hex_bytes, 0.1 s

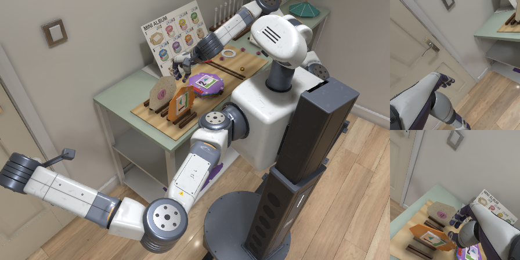R -45 696 955, -8 99 7, -77 -10 63, 13, tips 15 33 124, 23 60 125, 6 61 125, -10 40 66, -22 39 60. L -411 703 447, 0 100 0, 58 0 -81, 96, tips 15 12 123, 21 -106 124, 4 -106 125, -13 -107 122, -28 -104 102. Base. Camera 925, 1 72 69, 100 -1 0

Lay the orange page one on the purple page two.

8048037FC800800800DE4800800800800800800800800800800800800800800800800800800800800800000800800800800800800800800800800800800800800800800800800
